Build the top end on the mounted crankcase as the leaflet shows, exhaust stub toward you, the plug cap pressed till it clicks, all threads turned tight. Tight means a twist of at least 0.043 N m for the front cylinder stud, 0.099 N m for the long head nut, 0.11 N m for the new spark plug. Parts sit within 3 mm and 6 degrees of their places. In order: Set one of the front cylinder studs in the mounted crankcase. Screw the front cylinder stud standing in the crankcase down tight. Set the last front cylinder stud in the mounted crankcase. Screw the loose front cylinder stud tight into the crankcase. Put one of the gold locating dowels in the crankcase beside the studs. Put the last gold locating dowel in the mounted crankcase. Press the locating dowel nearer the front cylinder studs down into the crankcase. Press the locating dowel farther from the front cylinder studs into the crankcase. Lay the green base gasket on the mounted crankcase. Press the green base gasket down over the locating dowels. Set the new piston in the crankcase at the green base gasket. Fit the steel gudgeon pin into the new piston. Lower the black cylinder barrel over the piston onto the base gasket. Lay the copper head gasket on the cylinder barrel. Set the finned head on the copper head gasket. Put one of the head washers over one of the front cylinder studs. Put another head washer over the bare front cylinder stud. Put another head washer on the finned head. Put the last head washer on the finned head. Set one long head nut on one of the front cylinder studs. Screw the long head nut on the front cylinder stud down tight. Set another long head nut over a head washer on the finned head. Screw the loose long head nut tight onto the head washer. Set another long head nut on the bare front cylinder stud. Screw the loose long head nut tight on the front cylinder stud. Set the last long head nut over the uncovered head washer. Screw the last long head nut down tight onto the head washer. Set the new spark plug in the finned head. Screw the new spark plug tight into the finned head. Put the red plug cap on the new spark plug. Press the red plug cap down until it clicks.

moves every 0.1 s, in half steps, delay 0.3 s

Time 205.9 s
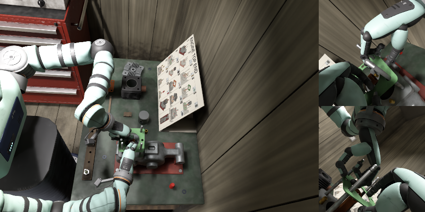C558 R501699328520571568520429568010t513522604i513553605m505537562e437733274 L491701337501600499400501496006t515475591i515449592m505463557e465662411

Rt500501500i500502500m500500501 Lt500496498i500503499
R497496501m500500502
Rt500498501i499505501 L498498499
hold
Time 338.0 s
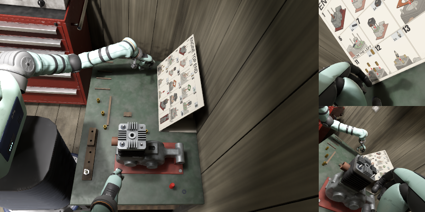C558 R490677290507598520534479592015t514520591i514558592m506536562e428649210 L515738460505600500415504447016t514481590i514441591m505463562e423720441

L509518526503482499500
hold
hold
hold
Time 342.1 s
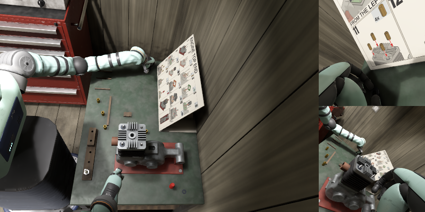C558 R490677290507598520534479592015t514520591i514558592m506536562e428649210 L518753470503600503431504428007t514475590i515449591m506463557e428719437

L497476488499504502500m500500498
L497454472499510502500
L494440447500520500500
L490434422500530500500t500494498m500499499
L489430410500534500500
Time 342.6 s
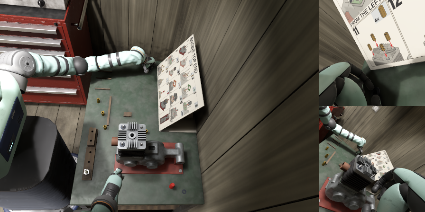C558 R490677290507598520534479592015t514520591i514558592m506536562e428649210 L518750468502600502430503429006t515475590i515449592m506463554e428720437

L492428407500534500500
L492430407500534500500
L492430407497536501500
L492430407497536501500e528488486
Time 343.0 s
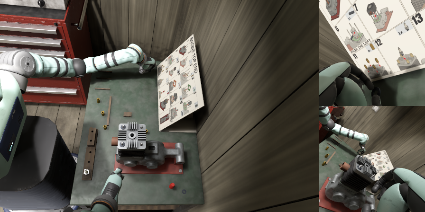C558 R490676290507598520534479592015t514520591i514558592m506536562e428649210 L517736452503600502416504446006t514475591i515449592m506462553e428722435

L491430409500536500500
L491430409500536500500
L492430407499536502500
L492430407497534501500
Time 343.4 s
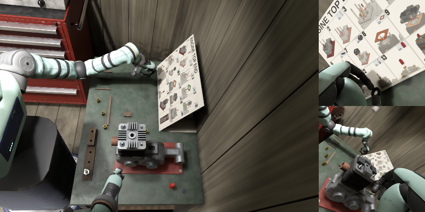C558 R490677290507598520534479592015t514520591i514558592m506536562e428649210 L515721431504600501405504470006t514475591i515449592m506462553e433721431

L492430407497534501500
L491428409499536502500
L490428408500536500500
L490428408498536499500
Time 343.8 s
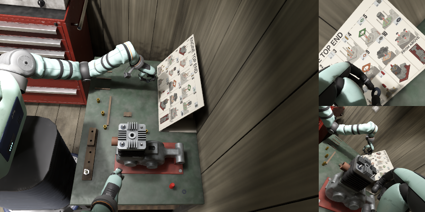C558 R490677290507598520534479592015t514520591i514558592m506536562e428649210 L514707411504600500400504496006t514475591i515449592m506462553e442715427

L490430406497536501500e543438490
L491436405497536501500e541440481
L491446400497536501500e540454458
L489458395498536499500e538470442
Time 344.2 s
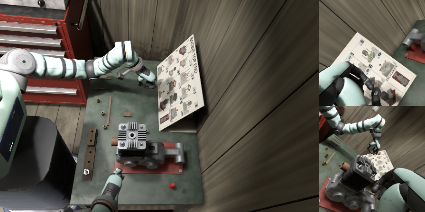C558 R490677290507598520534479592015t514520591i514558592m506536562e428649210 L512692391504600500403504523006t514475591i515449592m506462553e452703424

L489472390498536499500e532482431
L489484389498536499500e526490424
L490494393498534499500e519498421
L491510415498526499500e507512433
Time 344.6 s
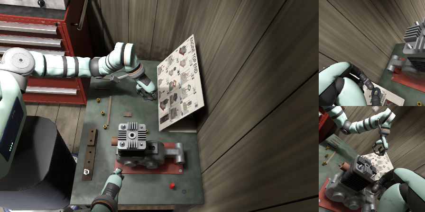C558 R490677290507598520534479592015t514520591i514558592m506536562e428649210 L511682368503600499413503548006t514475591i515449592m506462553e460695413

L492522444498518499500e497522451
L494516473498510499500
hold
hold
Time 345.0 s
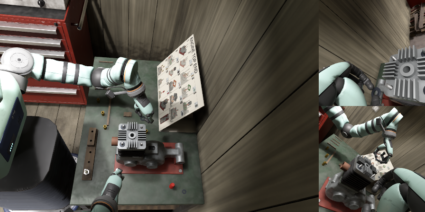C558 R490677289507598520534479592015t514520591i514558592m506536562e428649210 L509683347502600498426503567006t514475591i515449592m506462553e462696399

hold
hold
hold
hold
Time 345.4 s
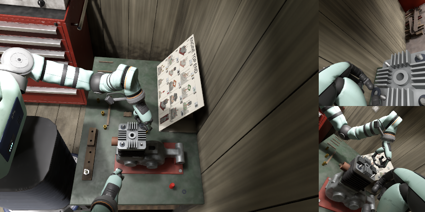C558 R490677290507598520534479592015t514520591i514558592m506536562e428649210 L509685345503600497427504569006t514475591i515449592m506462553e461697398

hold
L498498506
hold
L496496505
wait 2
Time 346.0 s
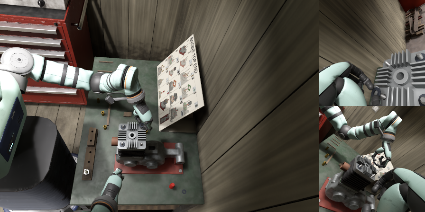C558 R490677289507598520534479592015t514520591i514558592m506536562e428649210 L509685345503600497427504569006t514475591i515449592m506462553e461698399

L497502501496500505500
L500508500493500510500
L500510500
L497508501
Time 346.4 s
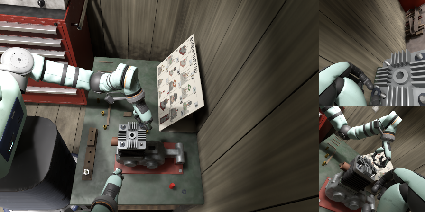C558 R490677289507598520534479592015t514520591i514558592m506536562e428649210 L509685345501600496427503569006t514475591i515449592m506462553e461698399

hold
L497498503
hold
hold
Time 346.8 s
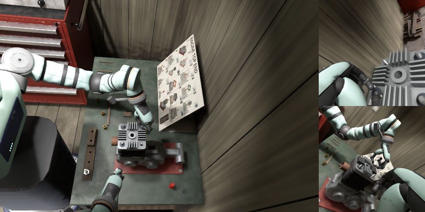C558 R490677289507598520534479592015t514520591i514558592m506536562e428649210 L509688345498600495427502569006t514475591i515449592m506462553e461699399

Lt501496498i501504498
Lt500499499i500501499
Lt500501500i500499500
Lt500502500i500498500
Lt500503500i500498500
Lt499505500i499493500m500501503
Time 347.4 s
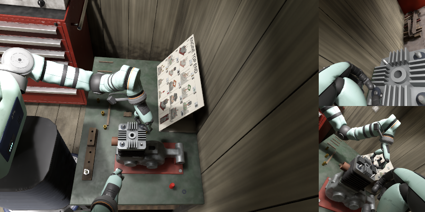C558 R490677289507598520534479592015t514520591i514558592m506536562e428649210 L509688345498600495427502569007t514475591i515449592m506462553e461699399

Lm500500505
Lm500500505
L497494501i499497500m500500505
L497478501t501501500m500500504
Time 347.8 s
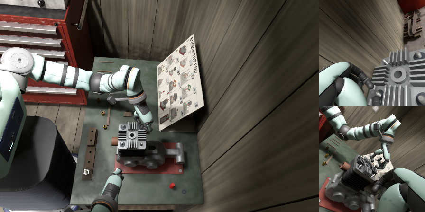C558 R490677289507598520534479592015t514520591i514558592m506536562e428649210 L509688345498600495427502569012t514479590i515445591m506463554e461699399

L497464501t501500500i500498500m500501504
L497472503t501499500i500499500
L497488503t500499500i500501500
Li500501500
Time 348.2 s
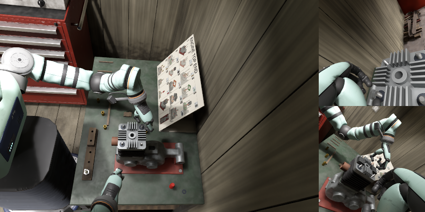C558 R490677290507598520534479592015t514520591i514558592m506536562e428649210 L509685345498600495427502569016t514481590i514441591m506463560e462696399

hold
hold
L480492531497508497500e494514519
L461486564494518493500e486522548
L446482590491526490500e476524575
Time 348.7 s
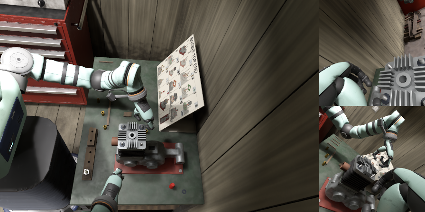C558 R490677289507598520534479592015t514520591i514558592m506536562e428649210 L509683345498600495427502569015t514480590i514442591m506464562e462695400

L437480606490532489500e466520588
L434480611490534489500e459518589
L436480607491532490500e457512584
L447482588493526491500e462506568
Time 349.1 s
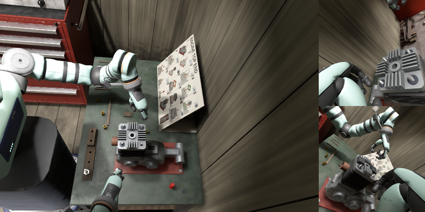C558 R490677289507598520534479592015t514520591i514558592m506536562e428649210 L501680359503599490439510578014t514480590i514442591m506464562e457700415

L461486564496520494500e467500556
L478492536498512499500e481496533
Le493498512
hold
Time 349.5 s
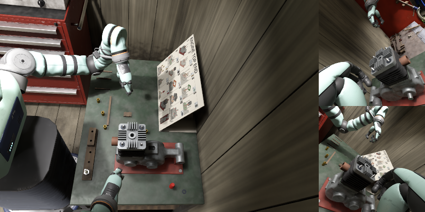C558 R490676290507598520534479592015t514520591i514558592m506536562e428649210 L489677380509598482457520588014t514480590i514442591m506464562e448702430

L498496499500500500500
R497500501 L497498501
R499510502e513528499 L497510501e484488543
R502528501499500502500e520560498 L500528500e468478584
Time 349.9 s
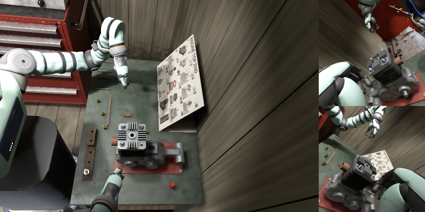C558 R490677290507598520534479592015t514520591i514558592m506536562e428649210 L488676383508598481461521590014t514480590i514442591m506464562e447701432

R502544501e524578495 L504544502499500502500e466480588
R502550501e522582494 L504552502e468486573
R500550500e519578495 L500550500e474492556
R498542499e517568496 L496540500e483498540
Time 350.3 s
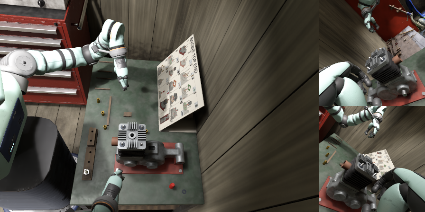C558 R491682290506598519534480592015t514520591i514558592m506536562e431659209 L488681383508598481461520590014t514480590i514442591m506464562e442698446

R494536499e517564496 L494534499e488500532
R494530499e519566497 L494530499e491500527
R494518500e520562500 L496518500499500497500e493496521
R494502500501500498500e515540500 L494502500e492486514
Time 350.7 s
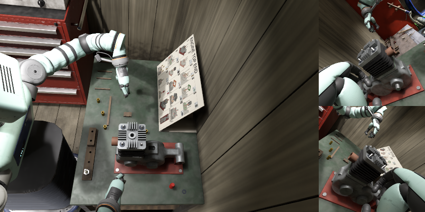C558 R491693290506598519534480592015t514520591i514558592m506536562e434674208 L488693383507598481460520590014t514480590i514442591m506464562e437697456

L493492501e493486506
L493492501
hold
hold
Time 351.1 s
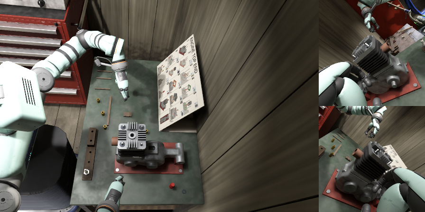C558 R491697290507598519534479592015t514520591i514558592m506536562e436683207 L488696383508598481461521590014t514480590i514442591m506464562e435694460

R524516504499506502500t500499500i500502500
R549534507497514503500
R567548511497518503500
R581558514495522502500
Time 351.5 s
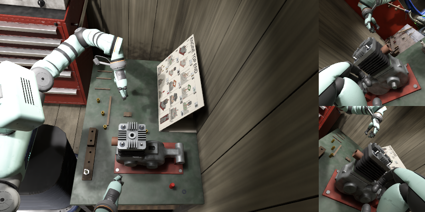C558 R491697290507598519534479592015t514520591i514558592m506536562e438683208 L487696383508598481461521590014t514480590i514442591m506464562e435694460

R587562515495526502500
R590562514495526502500
R590564514495526502500
R590564514495526502500
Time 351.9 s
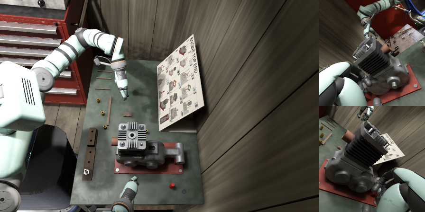C558 R507708292507599515548483586017t514519591i514560592m506536562e449691214 L487696383508598481461521590014t514480590i514442591m506464562e435694460

R590562514493526501500
R590564514493526501500
R590564514495526502500
R590564514495526502500
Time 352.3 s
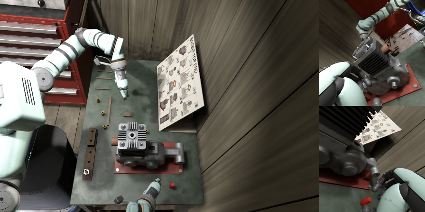C558 R527723295505599511564488576017t514519591i514560592m506536562e460698224 L487696383508598481461521590014t514480590i514442591m506464562e435694460

R588562513493524501500
R586558512494524500500
R570548510496520500500
R547534507496514500500
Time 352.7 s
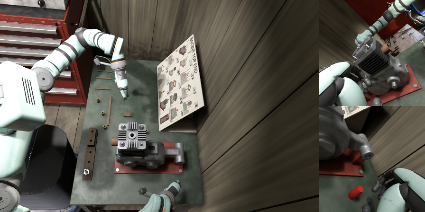C558 R547737298503600506577494563017t514519591i514560592m506536562e470704240 L487696383508598481461521590014t514480590i514442591m506464562e434694460

R524516504496508498500
R506502500499504497500
hold
hold
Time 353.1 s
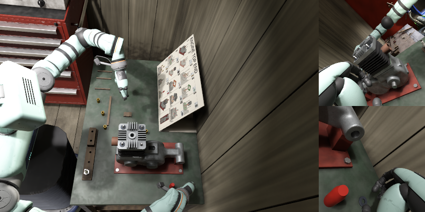C558 R561747300502600502585498553017t514519591i514560592m506537562e475706253 L487696383508598481461521590014t514480590i514442591m506464562e434694460

hold
R498512499
R498524499
R498522499
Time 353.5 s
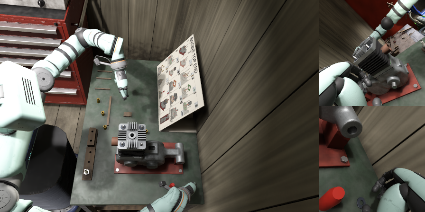C558 R561747300503600502585497552017t514519591i514560592m506536562e475706253 L487696383508598481461521590014t514480590i514442591m506464562e434694460

R498514499
R496506498
R496500498
hold
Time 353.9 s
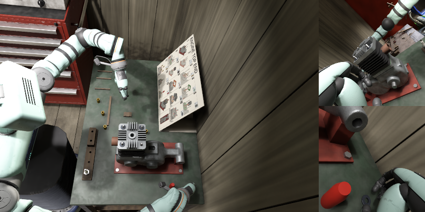C558 R562752300503600502585497552017t514519591i514560592m506537562e475708254 L487696383508598481461521590014t514480590i514442591m506464562e434694460

Rt499499500
Ri499500499
hold
Rt500502500i500497500
R496500498t501505500i501495500
hold
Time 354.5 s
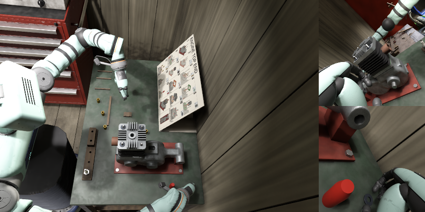C558 R562752300503600502585497552017t514519590i514560591m506536562e475709254 L487696383508598481461521590014t514480590i514442591m506464562e434694460

R498498499i501495500
R498498499i500495500
hold
R496500498t500502500i500495500
Rt500503500i501496500
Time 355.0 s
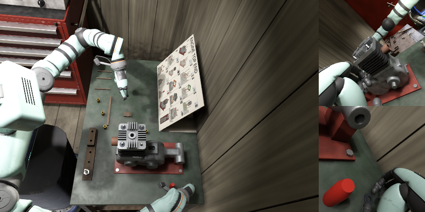C558 R562753300503600502585497552010t515523590i515555591m506536562e475709254 L487696383508598481461521590014t514480590i514442591m506464562e434694460

Ri500496501
Rt499500500i500499500
Rt500502499i500497498m500500498
Rm500500497
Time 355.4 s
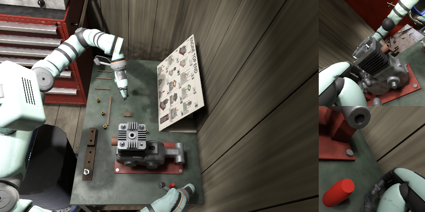C558 R562752300503600502585497552007t515524590i515550592m506536562e475709254 L487696383508598481461521590014t514480590i514442591m506464562e434694460

Rt501504499i501496498
Rm500500497
R498500499m500500497
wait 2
R498486499
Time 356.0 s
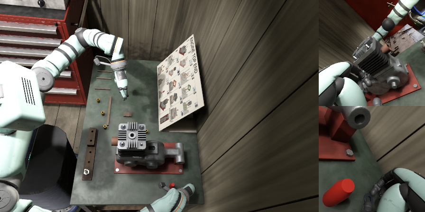C558 R562753300503600502585497552006t515525590i515551591m506537559e475709254 L487696383508598481461521590014t514480590i514442591m506464562e435694460

R498476499
R496480498
R496488498t500505498i501494498m500501498
hold
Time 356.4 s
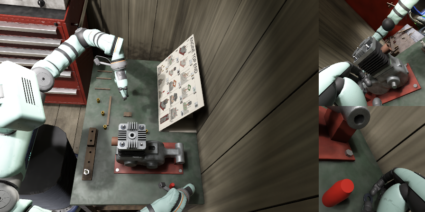C558 R562751300503600502585497552006t515525591i515550591m506537557e475708254 L487696383508598481461521590014t514480590i514442591m506464562e435694460

hold
R496496500t500506497m500500498 L498496499
R496482500501500498500e498486510 L496484498501500498500e502490496
R496460498e493464521 L494464500e498472495
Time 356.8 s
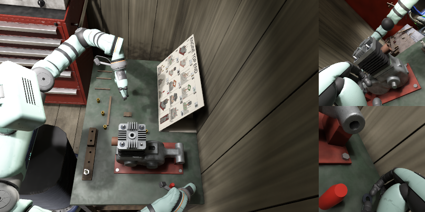C558 R562749300503600502585497552007t515525591i516550592m506537555e475707254 L487696383508598481461521590014t514480590i514442591m506464562e434694460

R494442498e489448530 L492448499e495460491
R492442499e489446537 L492444499e498456490
R494450500e489448541 L496450498e498460490
R498462499e491450546 L503460499e498464490
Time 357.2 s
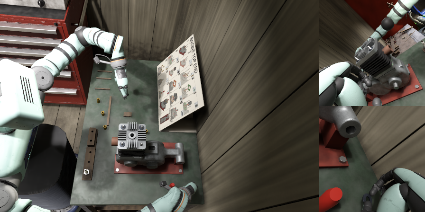C558 R562744300504600502585496552006t515525591i516550592m506537554e474700256 L487691383509598481461521590014t514480590i514442591m506464562e433688459

R500470500e491452551 L503468499e498468490
R498480499e492454560 L503476499e497474492
R496494498e492462564 L503490499e497486492
R494502499e498482540 L501500498500500500500
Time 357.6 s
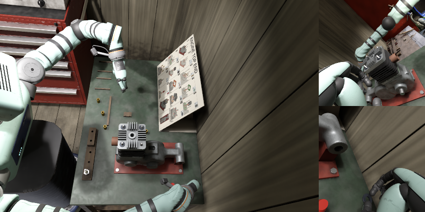C558 R562733300503600502585496552006t515525591i516550592m506537553e471689264 L487681383509598481461521590014t514480590i514442591m506464562e432679458

Re502498516
R496498498499500502500
hold
R492490499 L496492500
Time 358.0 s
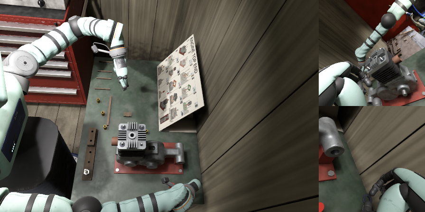C558 R562733300503600502585496553006t515525591i516550592m506537553e470684271 L487680383508598481461521590014t514480590i514442591m506464562e431677457

R478470506501498498500 L494484499
R458448517501494498500 L494478498
R440428524500492500500 L498480495
R430412531500490500500
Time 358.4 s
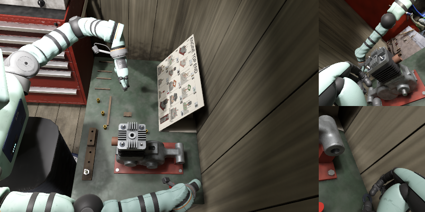C558 R562732301502600502585497553006t515525591i516550592m506537553e470684268 L488679383508598481461521590014t514480590i514442591m506464562e431676457

R426404536500488500500
R425404537501488503500
R427404538501488503500
R427404538502488501500
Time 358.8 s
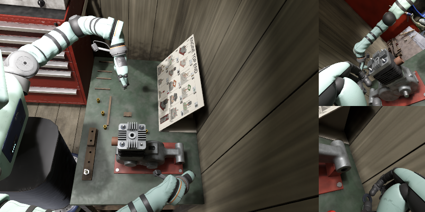C558 R550716307504600501581496558006t515525591i516550592m506537553e467680251 L488676383508598481461521590014t514480590i514442591m506464562e432675457

R427402538502488501500
R428404536501488503500
R417420540499488502500
R408442547499488502500
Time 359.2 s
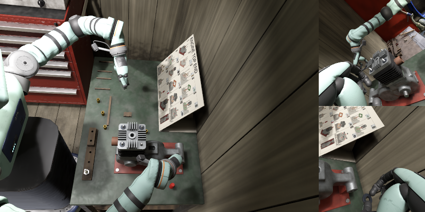C558 R534696315504600502576496565006t515525591i516550592m506537553e466670246 L488677383508598481461521590014t514480590i514442591m506464562e432675457

R416478542502490501500
R436510533502492501500
R462516518
hold
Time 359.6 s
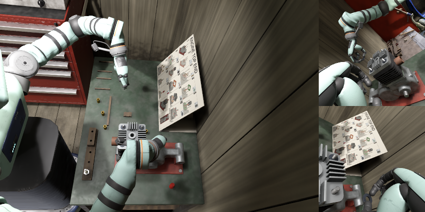C558 R516682325503600502570496571006t515525591i516550592m506537553e465663245 L488676383508598481461521590014t514480590i514442591m506464562e432675457

hold
R496496498
hold
hold
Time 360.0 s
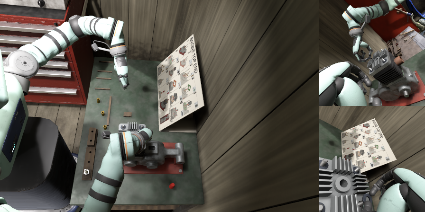C558 R510685328503600503569496573006t515525591i516550592m506537553e465664245 L488677383508598481461521590014t514480590i514442591m506464562e432675457

hold
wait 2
L498498495
hold
hold
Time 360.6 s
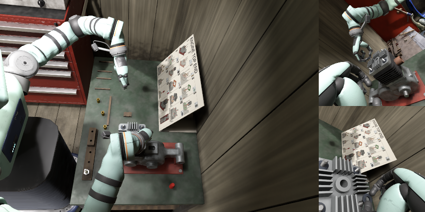C558 R510685328502600503569496573006t515525591i516550592m506537553e465664245 L488677383508598481461521590014t514480590i514442591m506464562e432675457

R499498497506500496500
R498498495512500492500
hold
R498496495503500499500
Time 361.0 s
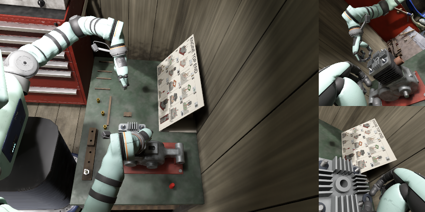C558 R510685328503600503569496573006t515525591i516550592m506537553e465665244 L488677382508598481461521590014t514480590i514442591m506464562e432675456

hold
hold
R497502501
R496506500499500497500
